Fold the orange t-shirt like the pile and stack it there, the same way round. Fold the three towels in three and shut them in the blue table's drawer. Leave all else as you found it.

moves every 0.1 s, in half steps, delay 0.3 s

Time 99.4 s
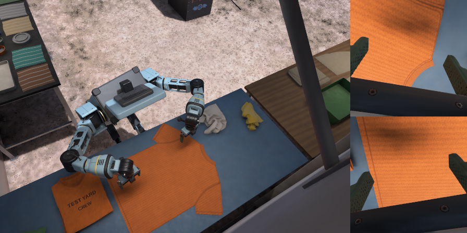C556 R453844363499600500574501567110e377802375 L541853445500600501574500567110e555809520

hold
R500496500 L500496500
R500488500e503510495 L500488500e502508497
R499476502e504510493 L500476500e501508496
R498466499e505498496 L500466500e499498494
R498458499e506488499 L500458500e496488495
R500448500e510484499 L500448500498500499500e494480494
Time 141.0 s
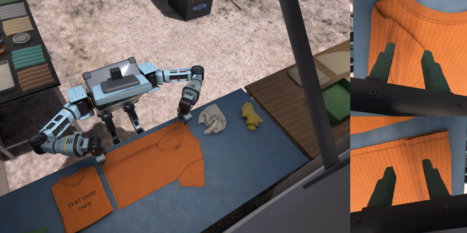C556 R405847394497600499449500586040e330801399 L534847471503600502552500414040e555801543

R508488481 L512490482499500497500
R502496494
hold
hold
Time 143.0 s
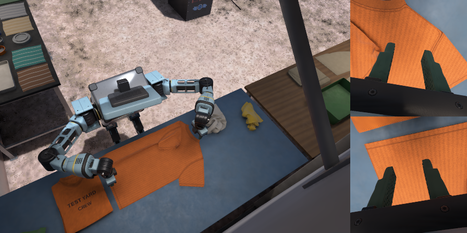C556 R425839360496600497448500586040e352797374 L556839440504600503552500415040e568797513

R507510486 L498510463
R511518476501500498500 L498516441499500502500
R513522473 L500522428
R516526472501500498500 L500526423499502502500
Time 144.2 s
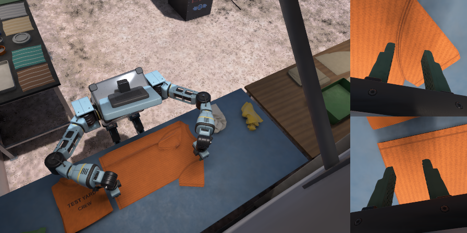C556 R432853348499600499448500586040e359803371 L557853406501600501552501414040e562801484

R512550479 L510550434498500499500
R510550481 L511550436
R511550483 L511550440
R509542487 L510544452
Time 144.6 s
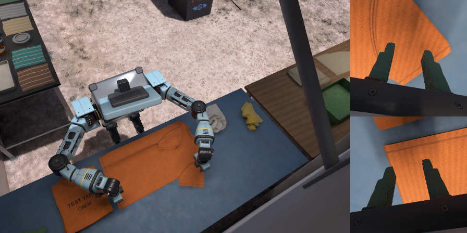C556 R435862343500600500449500586040e362806370 L558862390500600501551501414040e554806469

R505532489 L508532467
R503518495 L504516483
hold
L503500499
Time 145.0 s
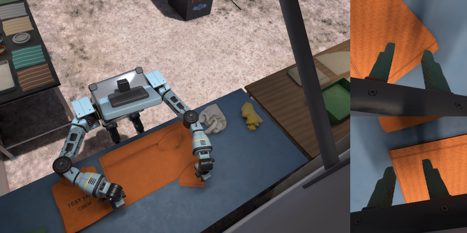C556 R437872339500600500449500586040e366811369 L560872379500600500551501414040e541812454

L503500499
hold
hold
R498522499 L500522500
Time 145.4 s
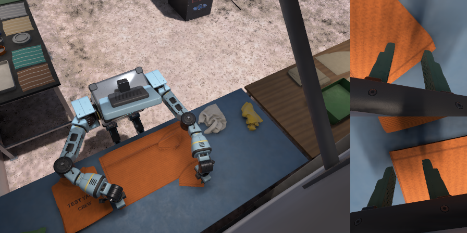C556 R438874339500600500449500586040e366812369 L561874378500600500551500414040e537813451

R500540500e503510499 L500540500
R500532500 L500532500
R500510500 L500510500
hold
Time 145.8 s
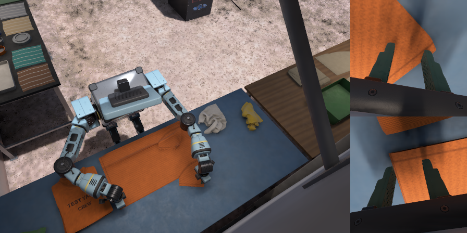C556 R437878339500600500449500586040e367813369 L561878378500600500551500414040e536816451

hold
R501508498 L500510500
R501514498 L501516498
R500512500 L500512500
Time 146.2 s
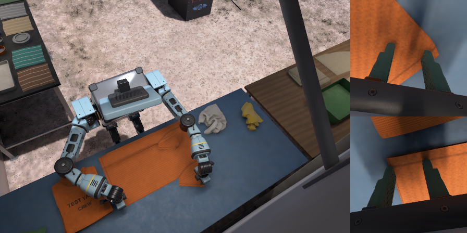C556 R437879339500600500449500586040e367814369 L561879378500600500551500414040e536817451

hold
L500500500
hold
hold
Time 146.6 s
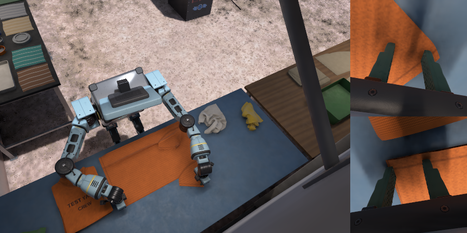C556 R437881339500600500449500586040e367815369 L561881378500600500551500414040e536818450

R500502500 L500502500
hold
L500502500
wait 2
R500502500500500500497 L500500500500500500497
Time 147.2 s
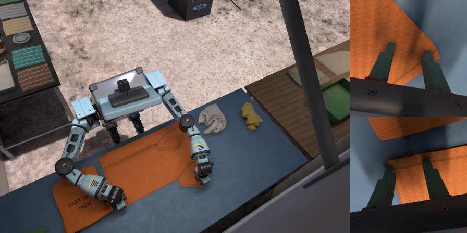C556 R437881339500600500449500586040e367815369 L561882378500600500551500414040e535818450

hold
L500502500500500500497
R500502500500500500496
R500502500500500500508 L500500500500500500497
R501502498500500500497
L501502498500500500497
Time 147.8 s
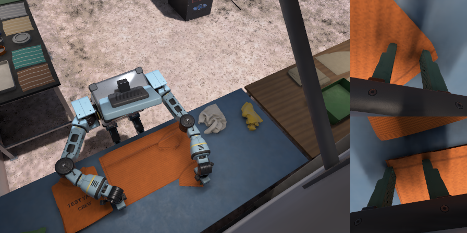C556 R437881339500600500449500586040e367815369 L561882378500600500551500414034e535818450

R500502500500500500497
L500500500500500500497
R500502500500500500497 L500500500
L500502500500500500497
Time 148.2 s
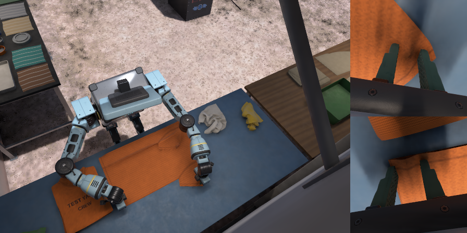C556 R437882339500600500449500586033e367815369 L561882378500600500551500414029e535818450

R501502498500500500497
L501500498500500500497
R500502500500500500497
L500502500500500500497
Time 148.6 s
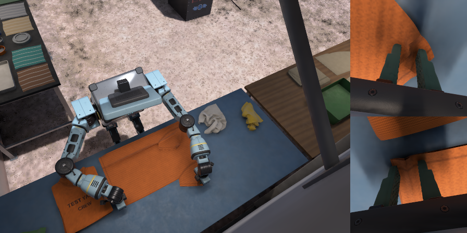C556 R437882339500600500449500586028e367815369 L561882378500600500551500414023e535818450

R500502500498500499497 L500502500
L500500500500500500497
R499502497500500500497
L501502498500500500497
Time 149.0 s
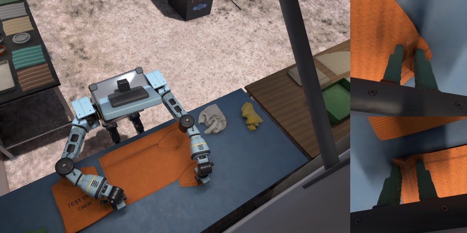C556 R437882339500600500449500586022e367815369 L561882378500600500551500414017e535818450

R501502498500500500497
L500500500500500500497
R500502500500500500497
L500502500500500500497
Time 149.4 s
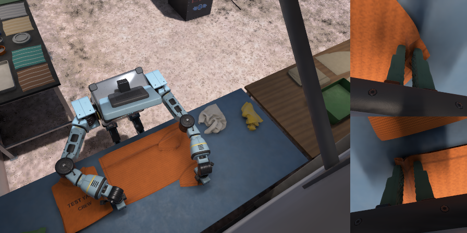C556 R437882339500600500449500586016e367815369 L561882378500600500551500414011e535818450

R500502500500500500497
hold
R500502500500500500497
hold
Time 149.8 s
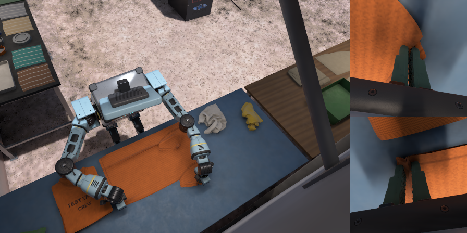C556 R437882339500600500449500586011e367815369 L561882378500600500551500414003e535818450

L500502500500500500508
hold
hold
R501502498500500500508
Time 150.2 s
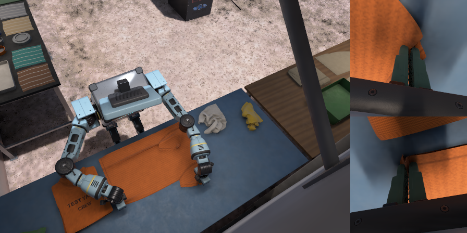C556 R437882339500600500449500586004e367815369 L561882378500600500551500414003e535818450

hold
R500502500500500500508
hold
hold
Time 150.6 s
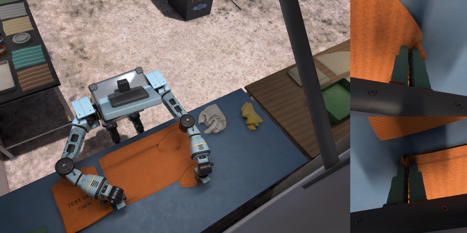C556 R437882339500600500449500586005e367815369 L561882378500600500551500414004e535818450

R500496500500500500504 L499484502500500500504
R499488502 L497466505
R498478503 L494444513e536462526
R496474507 L490432519e541454536
R493474510 L484428528e545458541
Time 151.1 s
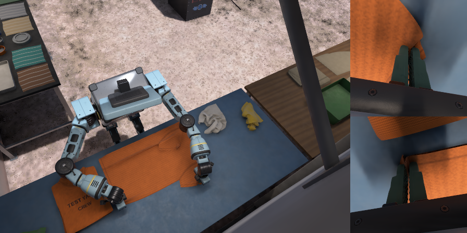C556 R437881339500600500449500586005e367815369 L561881378500600500551500414003e536818451

R492478512 L480432535e544464543
R493478514 L478436541e541466544
R492478516 L474438543e535464545
R489482517 L472442546
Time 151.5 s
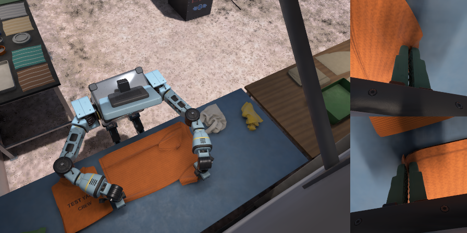C556 R436876340500600500449500586005e365812369 L558867382501600500551499414003e545809458

R489482517 L471444548
R490484519 L470450552
R490482519 L468452556
R490486519 L467458557e523478549
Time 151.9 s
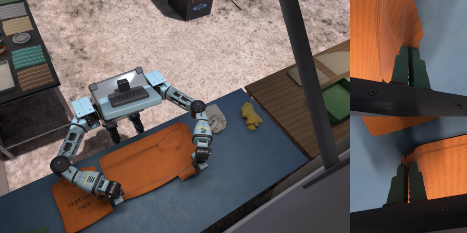C556 R434871344500600500449500586005e361810370 L552852392501600500551499414003e555800471

R488488521 L465464561e521480548
R486490522 L464470562e520484549
R487492520 L465474561
R489496517 L469482551
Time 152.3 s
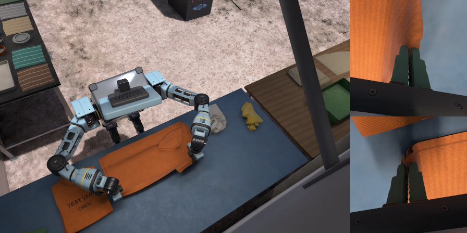C556 R432868348500600500449500586005e358809371 L546844403501600499551499414003e559797479

R494496513 L479488536
R497498508 L490496519
L497500505
hold
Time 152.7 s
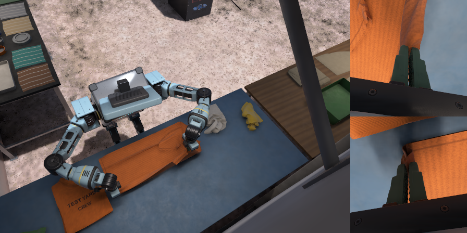C556 R429866352500600500449500586005e355809372 L539838415501600499551499414003e562794488

hold
hold
hold
hold
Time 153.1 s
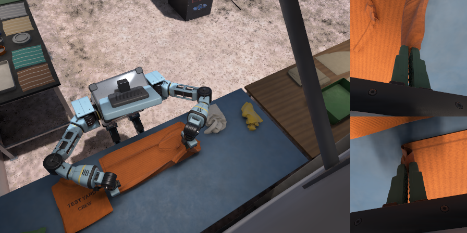C556 R429866353500600500449500586005e354808372 L537837418500600500551500414003e563794490

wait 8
R497502505497500498500 L493508510
R495506508492500495500 L487516523
R492508512488500492500 L481526536
R493510514484500492500 L474532543
R491510513486500493500 L472538546e511510531
